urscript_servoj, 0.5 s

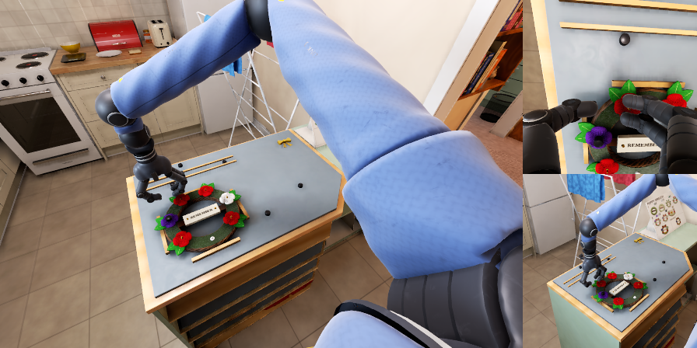R joints 109 13 -123 96 -64 15 -97, 773 -9 72, -1 -6 -100, -3 -100 6, 34, tips 0 -29 158, 15 28 160, -15 27 160. Torso joints 660. Base. Camera 131 -44 682, 64 -35 -68, -48 -88 0
servoj([1.8977, 0.2295, -2.1419, 1.6781, -1.1170, 0.2560, -1.6990])
rq_move(197)
set_thumb([0.000, -0.029, 0.158])
set_index([0.015, 0.028, 0.160])
set_middle([-0.015, 0.027, 0.160])
set_torso([0.660])
set_base([0.000, 0.000, 0.0000])

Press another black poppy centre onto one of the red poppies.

servoj([1.8391, 0.2214, -2.1846, 1.4227, -1.0586, 0.3259, -1.9286])
set_thumb([0.000, -0.030, 0.159])
set_base([0.000, 0.000, -0.0003])
